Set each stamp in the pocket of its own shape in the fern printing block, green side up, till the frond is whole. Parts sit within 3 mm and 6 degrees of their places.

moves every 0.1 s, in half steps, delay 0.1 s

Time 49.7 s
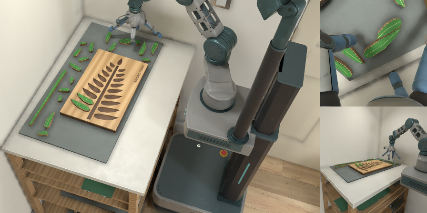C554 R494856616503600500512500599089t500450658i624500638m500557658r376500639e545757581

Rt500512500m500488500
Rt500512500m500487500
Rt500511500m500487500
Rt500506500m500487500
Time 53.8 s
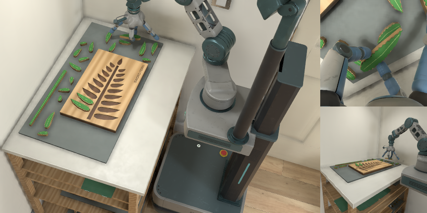C554 R491855612502600500513500599022t500481658i612500647m500521658r384500645e543756579

R474492400497424501500e500490458
R474496396497420501500
R474498396497420501500
R473500395497420501500
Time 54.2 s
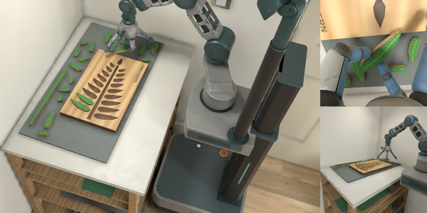C554 R486854591502600499458502591022t500481658i612500647m500521658r384500645e543753571

R474500396497420501500
R474500396497420501500
R473500397496420502500
R474500396496420502500
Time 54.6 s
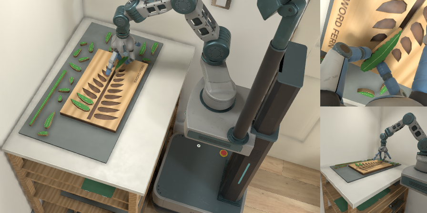C554 R481854569502600499414502551022t500481658i612500647m500521658r384500645e540751561

R474500396499422502500e484506457
R474500396499422502500
R474500396499420502500
R472500396498420503500
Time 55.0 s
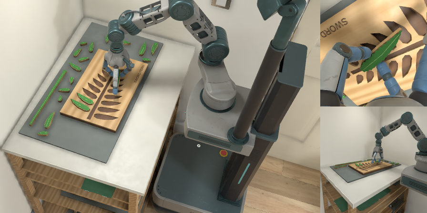C554 R475854547501600499400501495022t500481658i612500647m500521658r384500645e536752552

R473500395498420503500
R476500397499420502500
R476500397499420502500
R473502397498420503500
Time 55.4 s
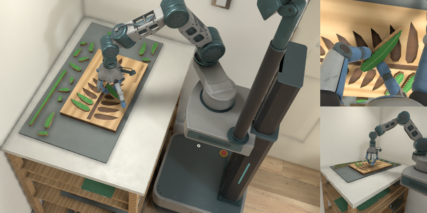C554 R469854524501600498420499439022t500481658i612500647m500521658r384500645e530753542

R473504397498422503500
R476506401501424503500e467526447
R479506415501436503500
R485504440499454502500
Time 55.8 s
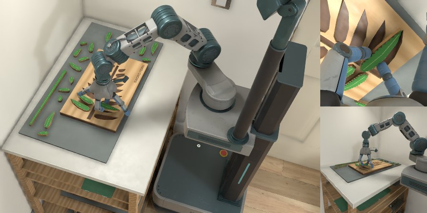C554 R464855503500600498466498406022t500481658i612500647m500521658r384500645e523756532

R490502466499472502500
R497502486
R500500496499498502500
hold
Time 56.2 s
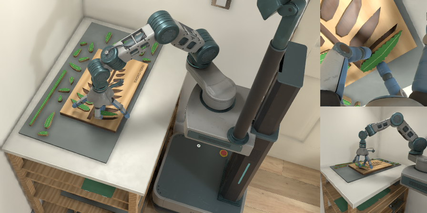C554 R462856496500600498483498401022t500481658i612500647m500521658r384500645e520759527

hold
R499514502
R499526502
R500524500
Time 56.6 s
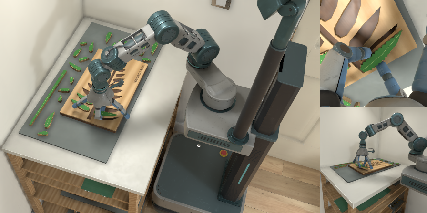C554 R462858497500600498483497402022t500481658i612500647m500521658r384500645e520759527

R500514500
R500510500
R500508500
hold
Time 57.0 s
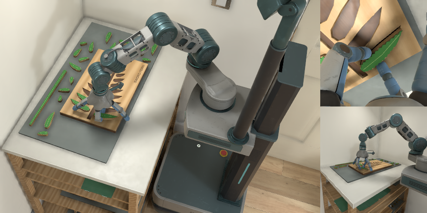C554 R462861497500600498483498402021t500481657i612500647m500522658r384500645e519760526

R500504500t500501500m500495498
Rm500498499
Rt500499500m500501500
Rt500496500m500503500
hold
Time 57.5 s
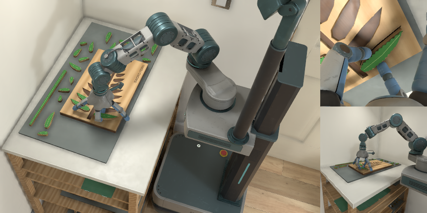C554 R462861497499600498483498402022t500481657i612500647m500523658r384500645e519760526

hold
hold
Rm500502500
Rt500497501
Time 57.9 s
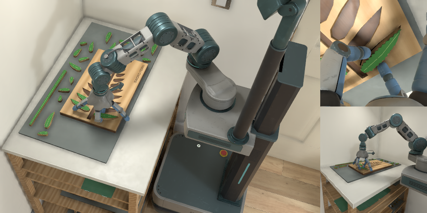C554 R462861496499600497483497402025t500480656i612500647m500524657r384500645e519760526

hold
Rt500496502
hold
R500498500m500499500
R502494501t500496502
R502486501
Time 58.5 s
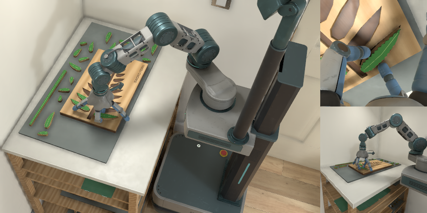C554 R462861496499600498483497402028t500478657i612500647m500525657r384500645e519760526

R500480500t500499500i503500498r498500498
R500486500t500501499i508500495r495500496
Ri509500494r494500495
Ri508500494r495500496
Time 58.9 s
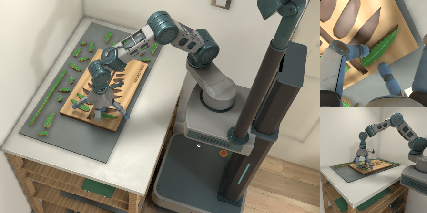C554 R462858496499600497483497402030t500476658i615500645m500524657r382500643e520759527

Ri505500496r497500497
R501498503499502497500t500493500i503500497m500506500r498500498
R510496518499516497500t500482500i502500498m500518500
R522492537498532499500t500473500m500528500
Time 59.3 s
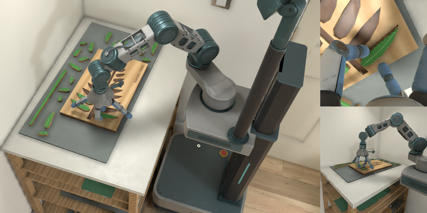C554 R462858497500600497482497402032t500475657i623500639m500525657r377500639e520759527

R540486562498554499500t500470501m500535500
R553482579499570497500t500464500m500538500
R556484585499576495500t500462499m500539499
R558488586499578495500t500472499m500528499e557478553
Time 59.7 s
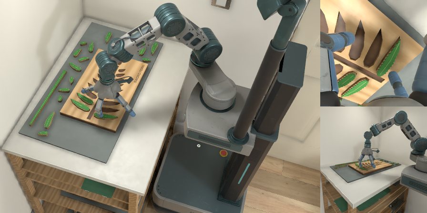C554 R470855508500600497448497415107t500437659i624500639m500563658r376500639e528754534

R557490588499578495500m500517499
R558490589500578493500t500494499
R557490588498578492500t500498500
R555492587498578492500
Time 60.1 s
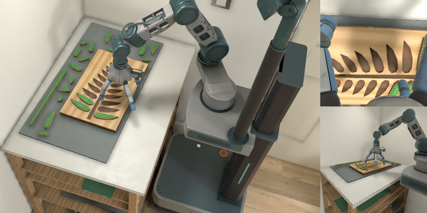C554 R482853527501600495410499457160t500409658i624500638m500592658r376500639e540749545

R557490588500576493500
R557490588500576493500
R557490588500578493500
R557490588501578491500
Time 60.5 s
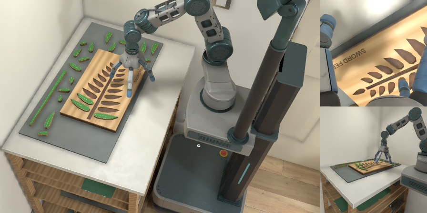C554 R494851545502600493401503513160t500408658i624500638m500592658r376500639e552745553

R556490585501576491500
R556492585501576491500
R554494584502574492500e546502525
R552498580502570492500e539506524
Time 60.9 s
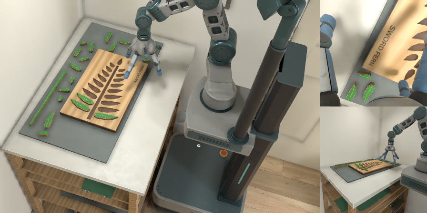C554 R506849564503600491425508565160t500408658i624500638m500592658r376500639e562742560

R543500561501554494500e525498517
R526502542500536496500e513498513
R511502521501518498500
hold
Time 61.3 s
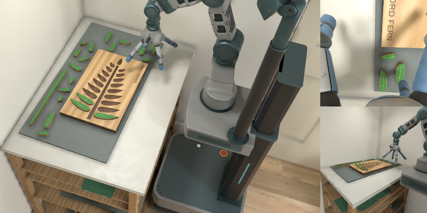C554 R515849577504599491458510590160t500408658i624500638m500592658r376500639e568742564

hold
hold
hold
R501518494
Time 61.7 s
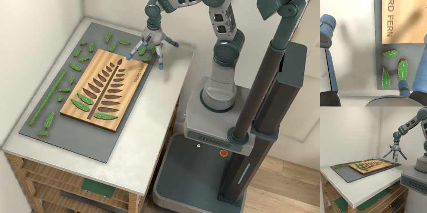C554 R516849578504599491460510591160t500408658i624500638m500592658r376500639e569743564

R505538489
R506544487
R505540489
R502540492
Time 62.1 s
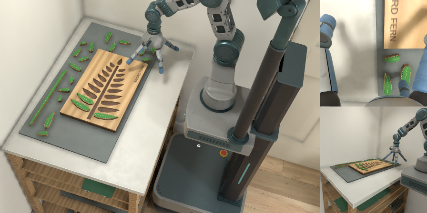C554 R516855576504599491460510591160t500408658i624500638m500592658r376500639e566744564

R499540497
R500534500
R499524502
R493512503
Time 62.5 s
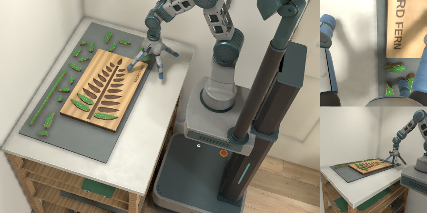C554 R517863575504599491460510591160t500408658i624500638m500592658r376500639e561746566

R482504506
R474500508
R469498509
R466498510
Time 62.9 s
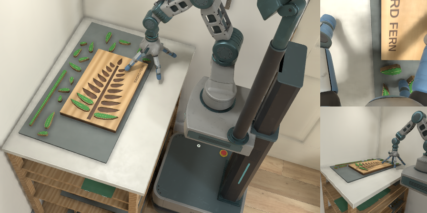C554 R514865576504599491460510591160t500408658i624500638m500592658r376500639e558748567

R466500510
R468502511
R468500511
R471500508
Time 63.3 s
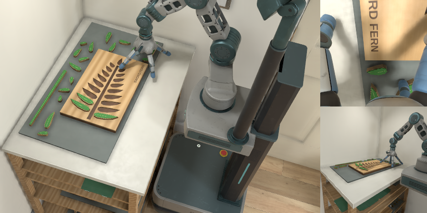C554 R507865578504599491460510591160t500408658i624500638m500592658r376500639e553750568

R475500506
R488498504
R499494502
R504484498
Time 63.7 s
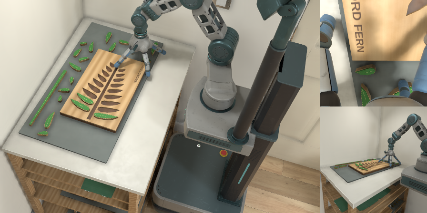C554 R502865580504599491460510591160t500408658i624500638m500592658r376500639e549751569

R501472498
R500460500
R501456503t500505500m500494500
R500468519t500512500m500488500e517494503
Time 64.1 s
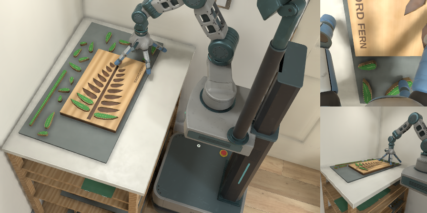C554 R502859580504600491460510591160t500408658i624500638m500592658r376500639e552749568

R500484539504502500500t500511500m500489500e508504510
R503496565506504501500t500510499m500489499e505510519
R501500583508504502500t500511499m500489499e503512525
R503502591510504503500t500511500m500489500
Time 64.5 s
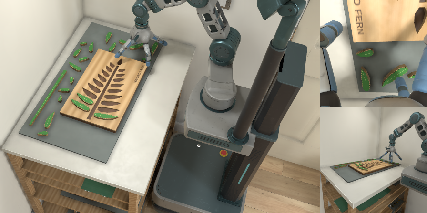C554 R502855588503600493461507592139t500421658i624500638m500579658r376500639e555749570

R503502588510504503500t500512500m500488500
R502504567507502504500t500513500m500488500
R500508542505502503500t500512500m500488500
R499506521t500512500m500488500
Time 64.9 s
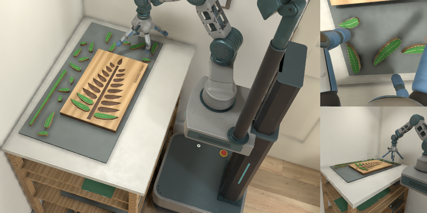C554 R503855605501600498463502593109t500437657i624500638m500565657r376500639e555751576

Rt500512500m500488500
Rt500512500m500488500
Rt500512500m500488500
Rt500512500m500488500
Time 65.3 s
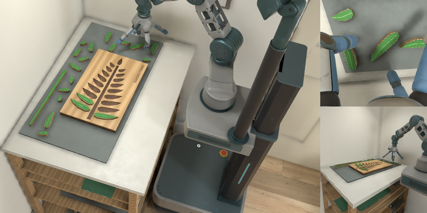C554 R503856608500600500463500593079t500453658i624500638m500551658r376500639e555752577

Rt500512500m500488500
R502500501t500512500m500488500
Rt500511500m500488500
Rt500505500m500489500
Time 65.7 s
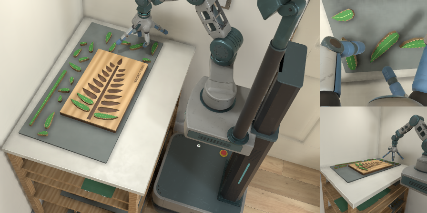C554 R503856608500600500463500593049t500468658i624500638m500536658r376500639e555752576

Rt500503500m500494500
Rm500498499
R497502501500498500500t500506498i499500501m500494497r501500501
R489512507500488500500t500501500i500500499m500498500r499500499
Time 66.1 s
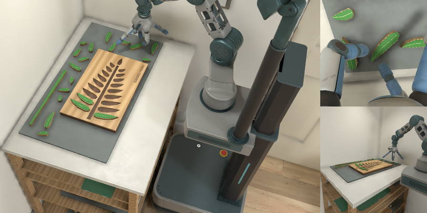C554 R503856608500600500463500593034t500474658i624500638m500527658r376500639e555752576

R482526515500480500500
R486540512500484500500i501500499r499500499
R494548506
R499538502
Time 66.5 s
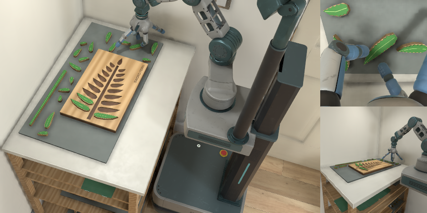C554 R500861610500600500454501589030t500476657i624500638m500525657r376500638e551755579

R500522500
R500508500
hold
hold
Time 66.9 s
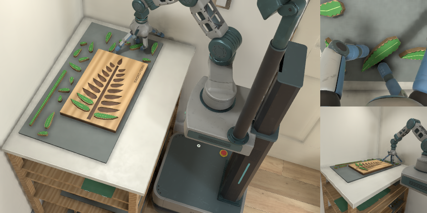C554 R500867610500600500454500589030t500476658i624500638m500525657r376500638e549758580

Rt500505500m500495500
hold
Rt500505500m500495500
Rt500505500m500495500
Rt500505500m500495500
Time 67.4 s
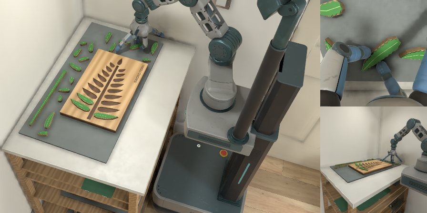C554 R500867610500600500454500589021t500480658i624500638m500520658r376500638e549758580

Rt500501499m500498499
Rt500503498i496500503m500494497r503500502
Ri493500506r505500504
R500496500t500505498m500494497r507500506
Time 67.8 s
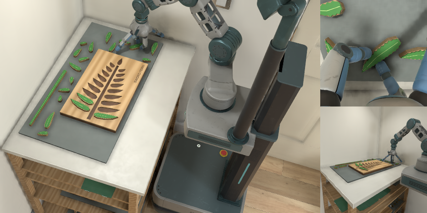C554 R500867610500600500454500589018t500482658i622500640m500519658r377500639e549758580

R500486500i495500504
R500474500i494500505r506500504
R500462500i494500505r506500505
R501458498
